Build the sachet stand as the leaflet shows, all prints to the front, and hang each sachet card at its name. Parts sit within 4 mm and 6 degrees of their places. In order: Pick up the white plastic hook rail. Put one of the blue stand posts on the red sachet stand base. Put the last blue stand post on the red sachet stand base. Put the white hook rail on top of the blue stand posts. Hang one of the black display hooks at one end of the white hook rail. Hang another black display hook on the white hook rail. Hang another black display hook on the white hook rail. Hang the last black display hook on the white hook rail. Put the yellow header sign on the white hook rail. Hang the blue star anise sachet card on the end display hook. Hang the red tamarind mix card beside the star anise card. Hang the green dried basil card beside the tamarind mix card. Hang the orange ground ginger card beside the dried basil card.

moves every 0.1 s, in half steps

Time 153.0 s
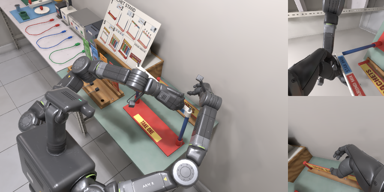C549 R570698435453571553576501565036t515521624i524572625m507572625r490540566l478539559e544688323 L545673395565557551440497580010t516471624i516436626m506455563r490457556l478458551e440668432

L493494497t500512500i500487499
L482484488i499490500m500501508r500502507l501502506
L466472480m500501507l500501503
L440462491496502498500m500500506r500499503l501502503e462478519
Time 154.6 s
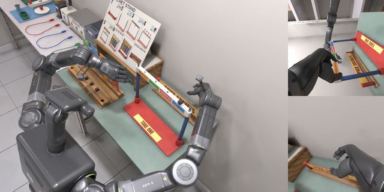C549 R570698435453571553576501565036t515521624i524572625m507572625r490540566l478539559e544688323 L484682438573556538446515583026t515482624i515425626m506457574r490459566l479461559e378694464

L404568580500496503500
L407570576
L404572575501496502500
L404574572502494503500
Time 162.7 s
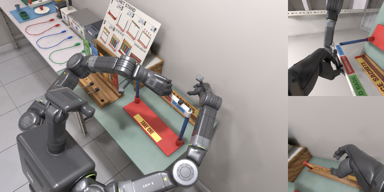C549 R570698435453571553576501565036t515521624i524572625m507572625r490540566l478539559e544688323 L533671410566558547440503580005t515468624i516442626m507455564r490458556l478459551e430675446

L496512501
hold
hold
Lt501494499i501507498m500500499r499499500
L496496498t500498499i500502499m500500499r500499500
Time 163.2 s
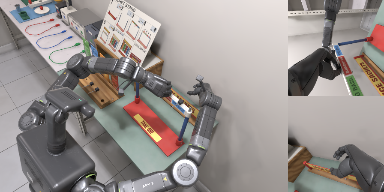C549 R570698435453571553576501565036t515521624i524572625m507572625r490540566l478539559e544688323 L533674410566558547440503580005t515468624i516442626m507455563r490458556l478459551e429676446

Lt500501500i500499500m500500501r500501500
Lt500501500m500500501r500501500
Lt500502500i500498500
Lt500502500i499497500
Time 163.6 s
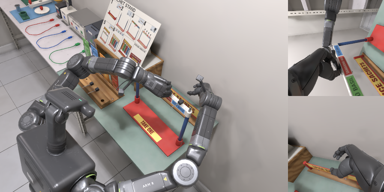C549 R570698435453571553576501565036t515521624i524572625m507572625r490540566l478539559e544688323 L533674410566558547440503580008t515470624i516440626m507455564r490458556l478459551e429676446

L496496501t500505500i499493500m500501501r500500501l500501501
L492494499t500511500i499487500m500501505r500502503l501503503
L481486491t500511500i500487500m500500505r500501506l501502505
L464474484t500506500m500500503r500501504
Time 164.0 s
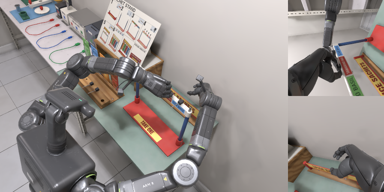C549 R570698435453571553576501565036t515521624i524572625m507572625r490540566l478539559e544688323 L532673409566558547440503580023t515480624i515428626m507456568r490460559l479461554e429675446

L440462491497502500500m499500505r500500503l500500502
L417460507494504499500m499501505r500500502l500499503e444490528
L401472543489506498500r500500502
L393490573489506498500m500500502r500500502l500500503
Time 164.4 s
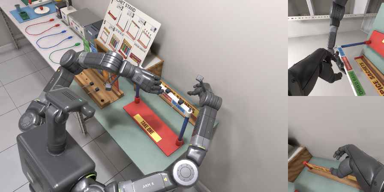C549 R570698435453571553576501565036t515521624i524572625m507572625r490540566l478539559e544688323 L518666410568559544442506581026t515482624i515424626m506457573r490460563l478460558e419674451

L391514592487506499500r500500502
L392530590490506500500r500500502
L396546585493504500500r500500502e383570543
L398556581494504499500
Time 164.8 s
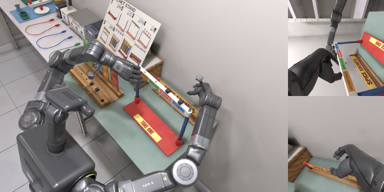C549 R570698435453571553576501565036t515521624i524572625m507572625r490540566l478539559e544688323 L498671427570561537445512583026t515482624i515424626m506457574r490460565l478461559e398686462

L400562577
L404568575497500500500
L406574571500498500500
L405578567503496500500e370556479
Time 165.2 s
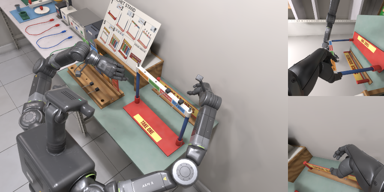C549 R570698435453571553576501565036t515521624i524572625m507572625r490540566l478539559e544688323 L482682440571561536446514583026t515482624i515424626m506457574r490460566l478461559e373700464

L406580564503496500500e364540464
L406582561503494500500
L407584558504494502500
L407586556505494504500
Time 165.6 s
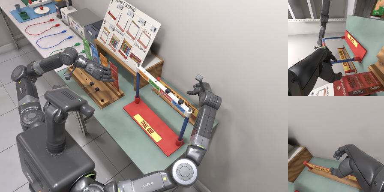C549 R569698435453571553576501565036t515521624i524572625m507572625r490540566l478539559e544688324 L461701455570560540443513581026t515482624i515424626m506457574r490460566l478461559e347707454

L408584553507494503500
L405582550507494503500
L406576544510492503500
L408574540511492505500
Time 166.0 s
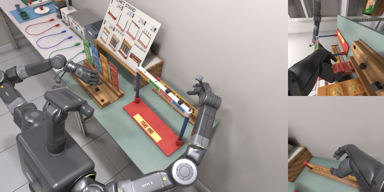C549 R569698435454571553576501565036t515521624i524572625m507572625r490540566l478539559e544688324 L443717465567559546439508579026t515482624i515424626m506456574r490460566l478461559e326701438

L415568535511494505500e448476434
L421560531510494503500
L436546523508496504500
L453534516505496504500
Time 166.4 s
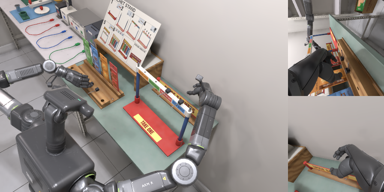C549 R569698435453571553576501565036t515521624i524572625m507572625r490540566l478539559e544688324 L427729472563557552435502576026t515482624i515424626m506457574r490460566l478461559e317697426

L476516507
hold
L499498498501500502500
L500496497
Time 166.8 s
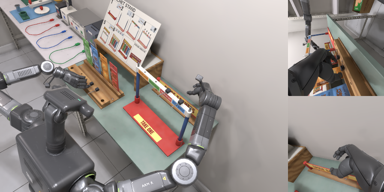C549 R569698435454571553576501565036t515521624i524572625m507572625r490540566l478539559e544688324 L424732473562557553435501576026t515482624i515424626m506456574r490460566l478461559e316697424

hold
L504500499t501495500i500506500
L512508506
L518514512i500506499
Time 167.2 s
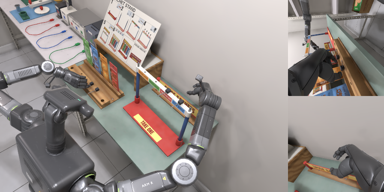C549 R569698435454571553576501565036t515521624i524572625m507572625r490540566l478539559e544688324 L425732474562558553435500576021t515478624i515428626m506457574r490460566l478461559e317697425

L522516514t500496500i500506499
L522516514i500505500
L521514512503500500500t500497500
L516510508t500496500i500504500
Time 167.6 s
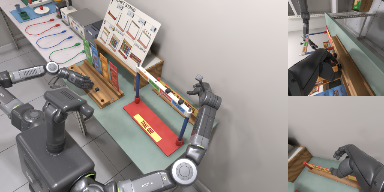C549 R569698435454571553576501565036t515521624i524572625m507572625r490540566l478539559e544688324 L429736477562557553435500576014t515475624i515434626m506457574r490460566l478461559e320699430

Lt500496500i500505500
Lt500496500i500505500
L499498498t499496500i500505500
Lt499496500i500505500
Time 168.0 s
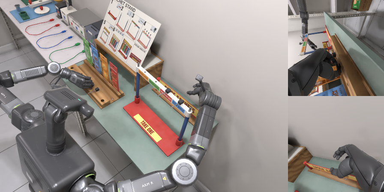C549 R569698435454571553576501565036t515521624i524572625m507572625r490540566l478539559e544688324 L430737477562557554435499576007t515470624i516439626m506456574r490460566l478461559e321699431

Lt500496500i501505500
Lt500498499i500503499
Lt501494498i501506497m500500499r500500498l501500499
Lt501491497i501509496m500500497r500500497l501500497
